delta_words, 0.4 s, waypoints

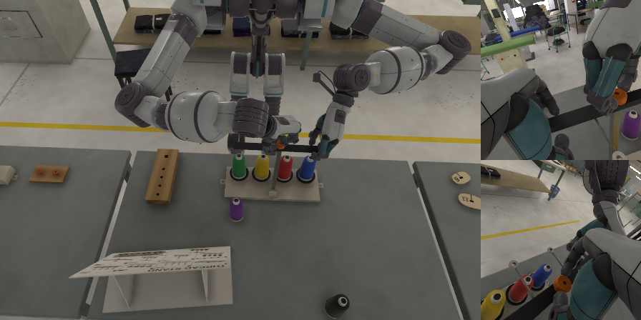R 132 767 603, 5 100 4, 89 -7 46, 17, tips 24 33 133, 27 84 136, 8 56 87. L 236 788 601, -35 93 -12, 3 13 99, 21, tips 24 -29 134, 25 -87 135, 9 -54 93. Base. Camera 1850, 0 81 58, 100 0 0

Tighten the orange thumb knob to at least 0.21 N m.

R close 9t484506500i515492499m500500499 L right 0 open 1t500500500i500500500m499500500 B500500500
